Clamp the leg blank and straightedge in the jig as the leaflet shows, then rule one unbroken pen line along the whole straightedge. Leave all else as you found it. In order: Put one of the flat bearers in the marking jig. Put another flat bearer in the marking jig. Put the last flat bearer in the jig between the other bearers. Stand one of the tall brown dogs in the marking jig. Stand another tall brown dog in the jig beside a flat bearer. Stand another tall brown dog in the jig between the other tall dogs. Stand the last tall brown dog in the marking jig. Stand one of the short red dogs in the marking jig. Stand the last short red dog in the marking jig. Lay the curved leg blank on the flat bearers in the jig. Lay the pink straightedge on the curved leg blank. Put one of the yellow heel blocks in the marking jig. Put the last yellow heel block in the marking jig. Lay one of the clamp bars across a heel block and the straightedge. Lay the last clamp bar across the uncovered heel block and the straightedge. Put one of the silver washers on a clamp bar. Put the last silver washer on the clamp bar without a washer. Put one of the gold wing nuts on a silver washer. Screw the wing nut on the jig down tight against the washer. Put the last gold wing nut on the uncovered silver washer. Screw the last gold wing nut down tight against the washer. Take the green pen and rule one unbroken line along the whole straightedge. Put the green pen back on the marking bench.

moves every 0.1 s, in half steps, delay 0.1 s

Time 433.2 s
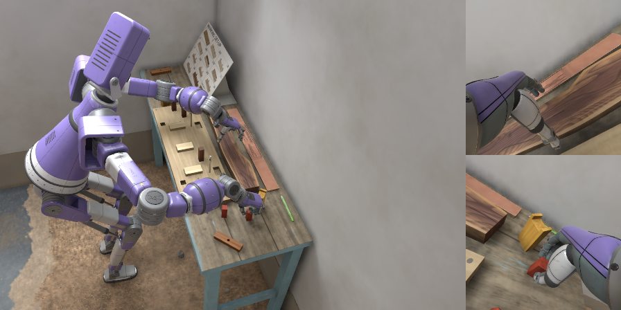C546 R541817483500600500597500523033t515523625i524571626m506571625r490540566e456753436 L518809579495600498406495466093t515507624i524399625m506399625r490460566e440777618

Rt500504500i500496500m500497500
Rt500506500i500493500m500495500
Rt500506500i500493500m500495500
Rt500505500i500493500m500495500
Rt500505500i500493500m500495500
Rt500500499i500498500m500495500
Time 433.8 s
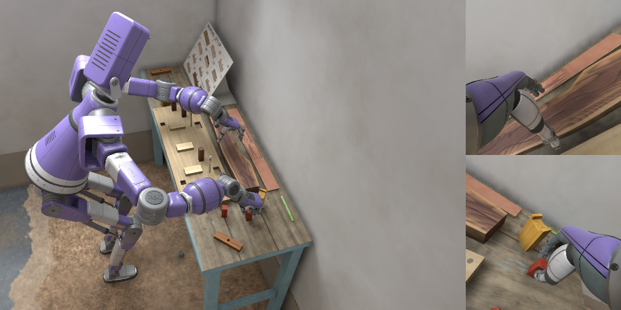C546 R541817483500600500597500523020t515529625i524563626m506565626r490540566e456753436 L518809579495600498406495466093t515507624i524399625m506399625r490460566e440777618

Rt500503499i500496499m500499500
Rt501513497i499493498m500496498r500500499
Rt502522493i498489496m499493496r500500497
Rt503526491i498487495m499490495
Rt503524491r500500497
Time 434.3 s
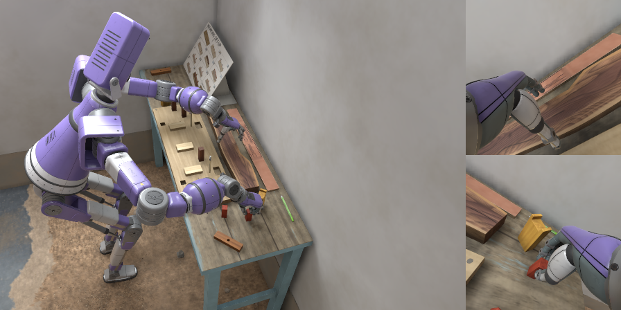C546 R541817483500600500597500523017t514530624i524561626m506563625r490540564e456753436 L518809579495600498406495466093t515507624i524399625m506399625r490460566e440777618

Rr500500497
hold
Rr500500497
hold
R500498500t504523492i497486495r500501497
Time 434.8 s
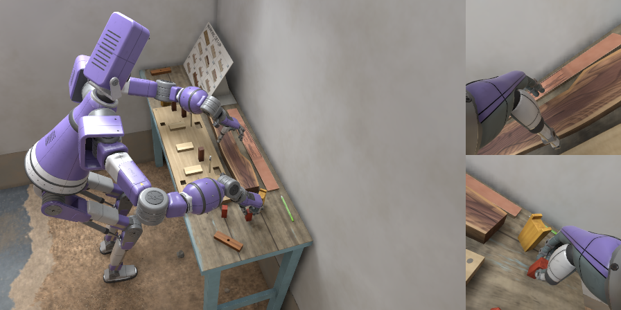C546 R541817483500600500597500523016t514531624i525561626m506563625r490540559e456753436 L518809579495600498406495466093t515507624i524399625m506399625r490460566e440777618

R501482502
R498462501
R495434503500496500500r500501499
R487418506500490500500
R474406516500480500500
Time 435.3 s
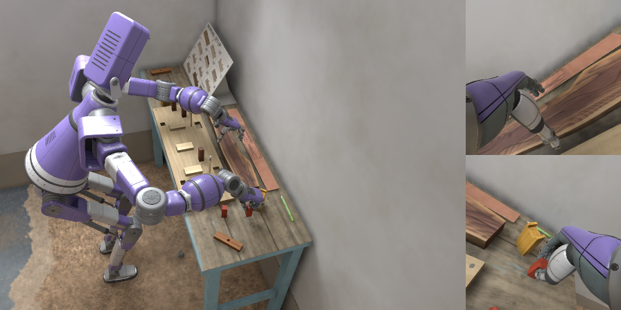C546 R540805484501600500597499526016t515531624i524561626m506563625r490542557e455750435 L518809579495600498406495466093t515507624i524399625m506399625r490460566e440777618

R457410522500472500500r500501499
R447428528500466500500
R442450531500460500500
R442474531499458503500
R442490531499460503500
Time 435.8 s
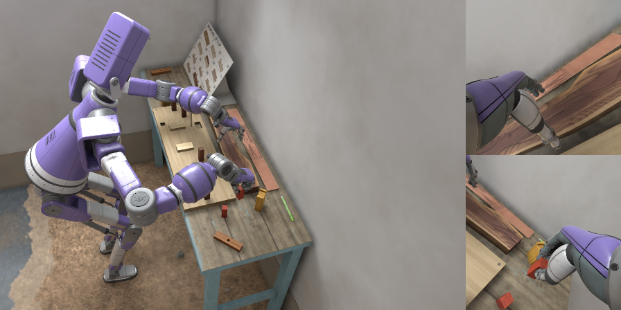C546 R527788491501600499584499554016t515531624i524561626m506563625r490543556e449747431 L518809579495600498406495466093t515507624i524399625m506399625r490460566e440777618

R440498532501460502500
R442500531501460502500
R440500532501458502500
R442500531500460500500
R442500531500460500500
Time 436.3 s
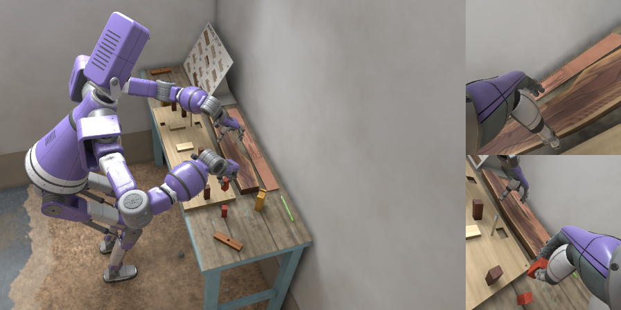C546 R511788499501600500560500580016t515531624i524561626m506563625r490543556e445747428 L518809579495600498406495466093t515507624i524399625m506399625r490460566e440777618

R442500531501460502500
R440500532501458502500
R442500531501458502500
R442500531500460500500
R440500532500460500500
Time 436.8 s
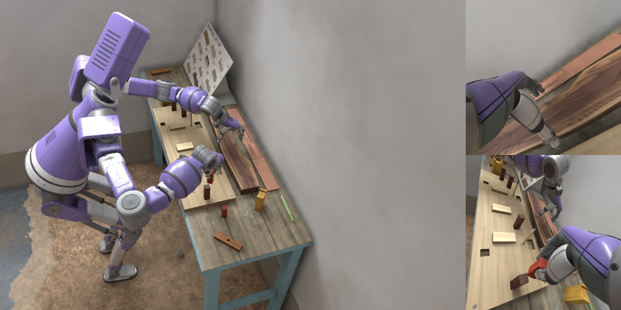C546 R497788508501600500527500596016t515531624i524561626m506563625r490543556e444747428 L518809579495600498406495466093t515507624i524399625m506399625r490460566e440777618

R440502532501460502500
R441502534501460502500
R443506533498460501500e518496510 Le500500500
R442512531498458501500e519496512
R442524531500458500500e519502512
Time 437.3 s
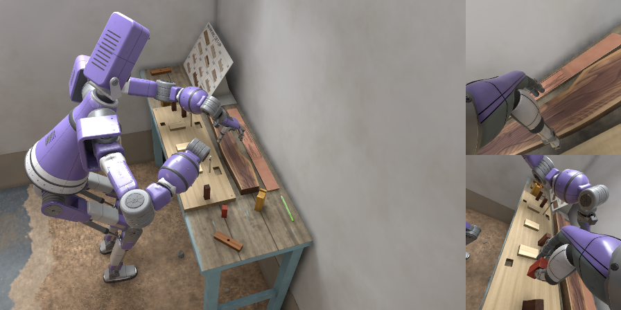C546 R481789516501600500491500600016t515531624i524561626m506563625r490543556e448747430 L518809579495600498406495466093t515507624i524399625m506399625r490460566e440777618

R442542531501460502500e522508512
R452560525501468502500e520510514
R468568517501478502500
R482560509500488500500
R493544504
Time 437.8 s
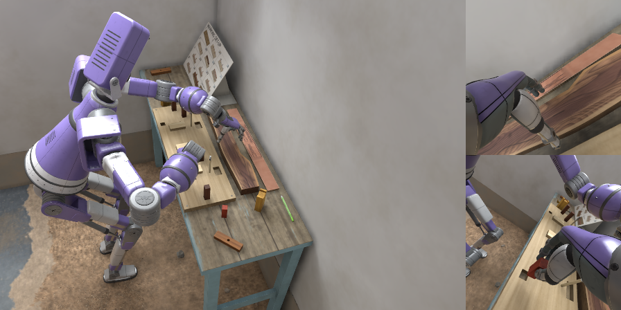C546 R471803522500600500466500594016t515531624i524561626m506563625r490543556e452749433 L518809579495600498406495466093t515507624i524399625m506399625r490460566e440777618

R498522501
hold
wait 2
R500502500
R500506500
R500510500499500503500
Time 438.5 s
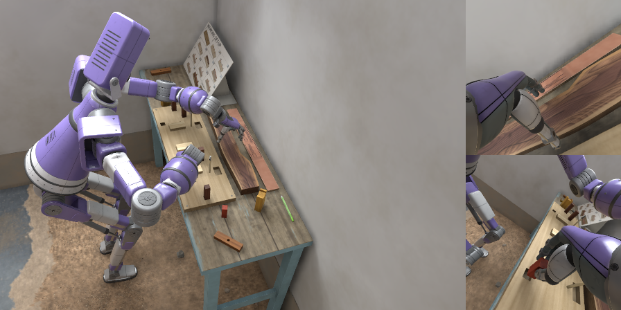C546 R471806522501600500466500594016t515531624i524561626m506563625r490543556e452750433 L518809579495600498406495466093t515507624i524399625m506399625r490460566e440777618

R500512500
R499512498499500503500
R499512498
R500510500
R500510500
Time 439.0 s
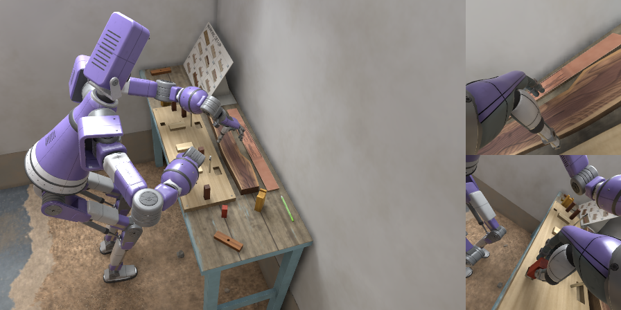C546 R470809522499600500466500594016t515531624i524561626m506563625r490543556e453751434 L518809579495600498406495466093t515507624i524399625m506399625r490460566e440777618

R500512500
R500512500
R500512500
R500512500
R500512500
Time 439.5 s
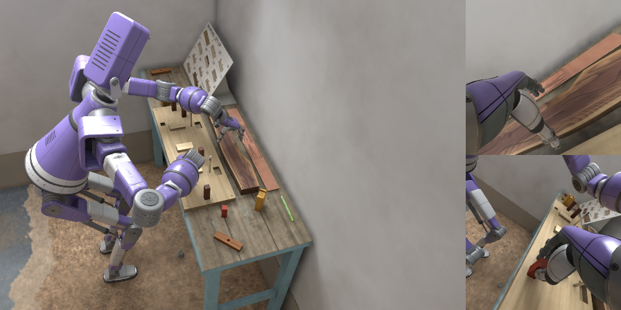C546 R470812522499600500467500594016t515531624i524561626m506563625r490543556e453752434 L518809579495600498406495466093t515507624i524399625m506399625r490460566e440777619

R500510500
R500512500
R500512500
R500508500
R500504500
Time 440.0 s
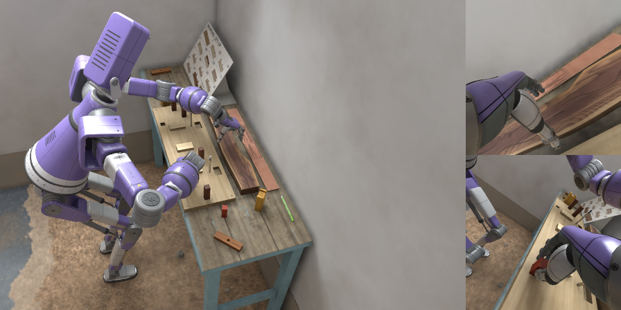C546 R470815522499600500467500594016t515531624i524561626m506563625r490543556e454753434 L518809579495600498406495466093t515507624i524399625m506399625r490460566e440777618

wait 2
Rt502512497i499492498m500495499
R500500500t501500500i500499500m500499500
Rt500499500i500501500m500501500
R500498500t500499500i500502500m500502500
R501484497t500499500i500502500m500502500
R504464495t500498500i500503500m500503500
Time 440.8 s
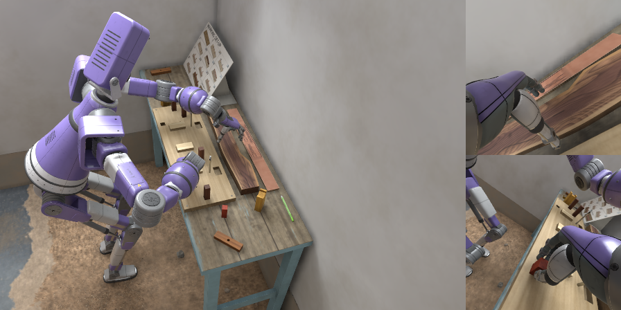C546 R470815522499600500466500594021t515528625i524564626m506565625r490543556e453752434 L518809579495600498406495466093t515507624i524399625m506399625r490460566e440777618

R516444488500504500500t500493500i499509500m500508500r500499504
R530432477500506500500t500490500i499512499m500512500r500499505
R551434461500510500500m500508500r500499505
R568446447500514500500r500499505
R581462436500518500500r500499505
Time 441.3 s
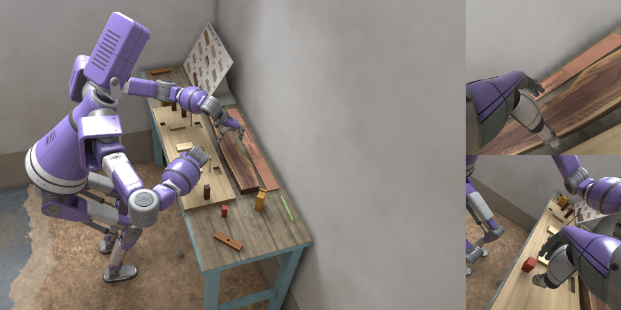C546 R478800516499600500472500596043t515518625i523576625m506576625r490542561e449749431 L518809579495600498406495466093t515507624i524399625m506399625r490460566e440777619

R586478433500520500500r500499504
R589492431497520499500
R589502431497518499500
R589510431499518498500
R586516433499518498500
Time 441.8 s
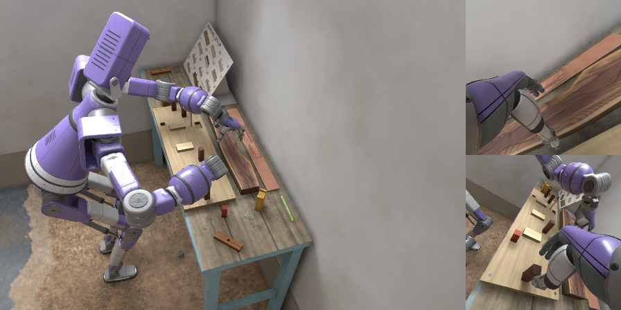C546 R500796498499600500488500599044t515517625i523577625m506576625r490540566e449749431 L518809579495600498406495466093t515507624i524399625m506399625r490460566e440777619

R574524441499516498500e518500510
R561534453499514498500e516500511
R539534471499510498500
R519532486
R507518496
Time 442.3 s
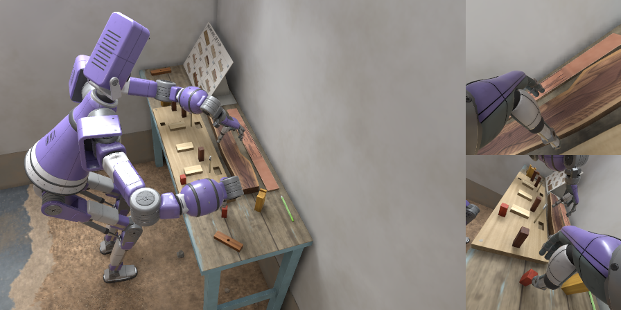C546 R515803486499600500500500600044t515517625i523577625m506576625r490540566e453749433 L518809579495600498406495466093t515507624i524399625m506399625r490460566e440777619

R502508499
hold
hold
R498514501500502500500t500504500i500497500m500497500
R498528501500504500500t500505500i500495500m500495500
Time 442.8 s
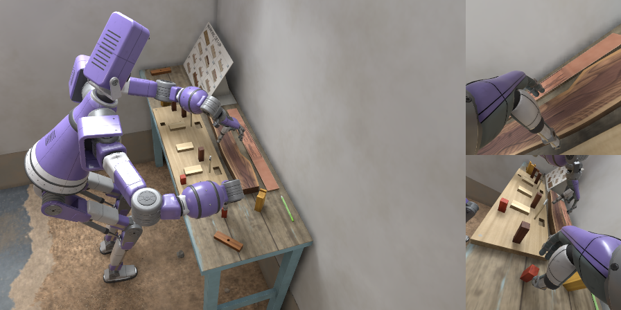C546 R516806486500600500500500600042t515518625i523576625m506575625r490540566e453750433 L518809579495600498406495466093t515507624i524399625m506399625r490460566e440777618

R498542501500506500500
R500546500t500506499m500498499
R500542500t500501500m500499500
R500530500
R500516500t500498500
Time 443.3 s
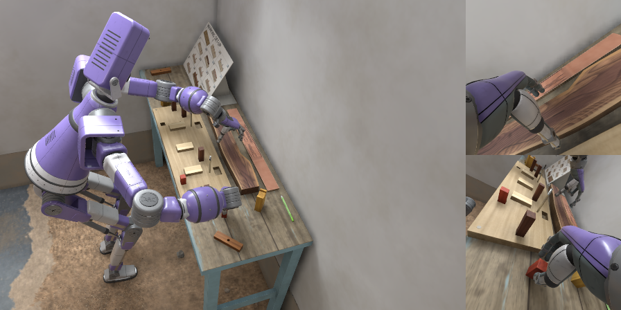C546 R516816486499600500503500600033t515523625i523572625m506571625r490540566e453752434 L518809579495600498406495466093t515507624i524399625m506399625r490460566e440777618

hold
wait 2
Rt500505500i500495500m500495500
hold
Rt500505500i500495500m500495500
Rt500504500i500495500m500495500
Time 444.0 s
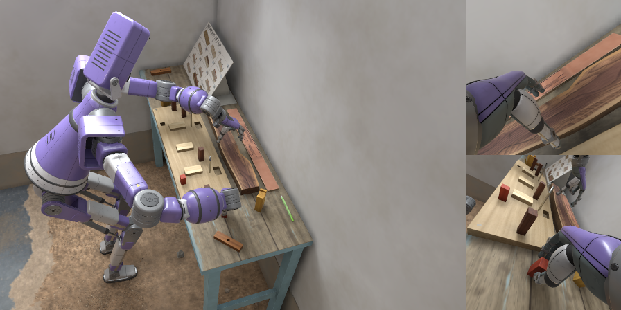C546 R516817486500600500503500600025t515526624i523567625m506566625r490540566e453752434 L518809579495600498406495466093t515507624i524399625m506399625r490460566e440777618

Rt500504500i500495500m500495500
Rt500504500i500495500m500495500
Rt500501500i500499500m500499500
Rt501509498i500497499m500496498r500500499
Rt502518494i499493497m500492496r500500497
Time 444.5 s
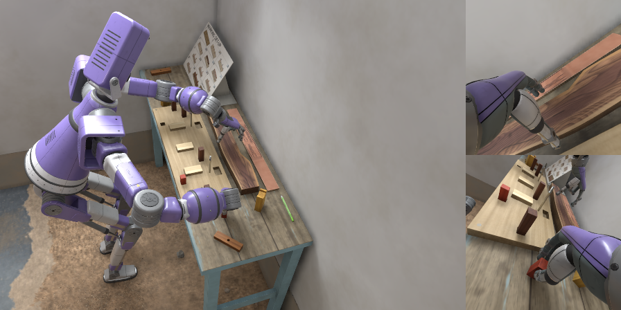C546 R516816486500600500503500600020t515528625i524563626m506563626r490540566e453752434 L518809579495600498406495466093t515507624i524399625m506399625r490460566e440777618

Rt502523492i498489496m499489495
Rr500500497
Rt502522492i499488496m499488495r500500497
hold
Rr500500497
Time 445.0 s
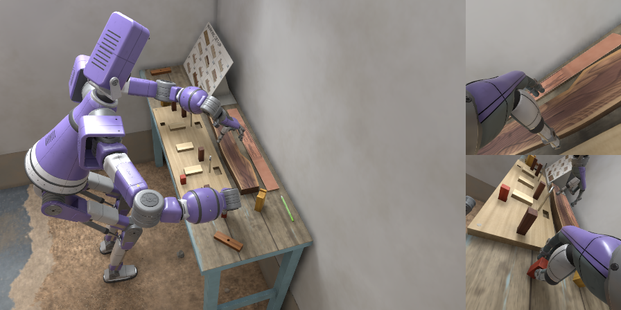C546 R516817486500600500503500600016t515531624i524562625m506562625r490540561e453752434 L518809579495600498406495466093t515507624i524399625m506399625r490460566e440777618

hold
R500490500r500501497 L500490500
R500472500 L498472501
R500446500 L494448506
R498420501r500501499 L486424516
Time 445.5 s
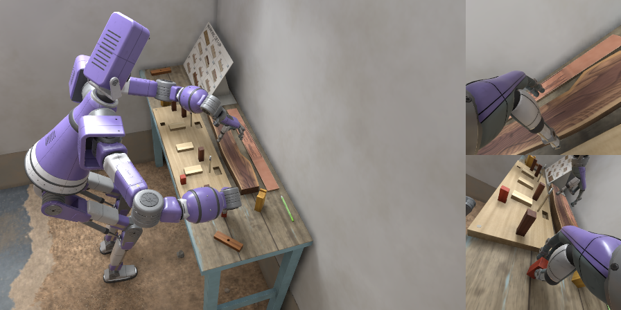C546 R516813486500600500503500600016t515531624i524562625m506562625r490541557e452751433 L518806579495600498406495466093t515507624i524399625m506399625r490460566e441774619

R495404508 L473414533
R488396519 L456414551502500499500e483466553
R472412543500498500500 L442428566e468474567
R454440570500494500500 L430444578e454486575
R442472592500492500500e505490504 L426464585500500500500e443498575
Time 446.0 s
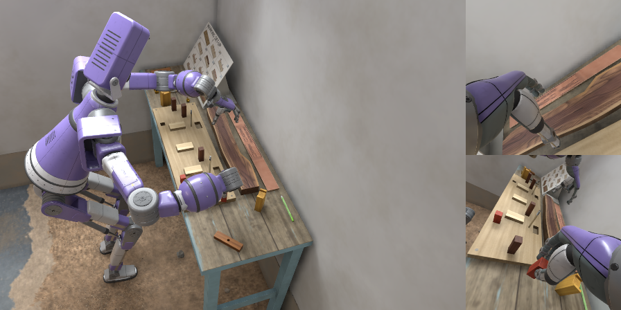C546 R512790492500600500502500600016t515531624i524562625m506562625r490542557e451747432 L508786591496600499406496466093t515507624i524399625m506399625r490460566e436768632

R437490600500490500500r500501499e512492509 L423478589e430504578
R435498601500490500500 L422488590500500500500e419506575
R436502598501492502500 L421498589e412508570
R435502601503492501500 L420500591502500499500e403504567
R436500602503492501500 L420502591e395500562
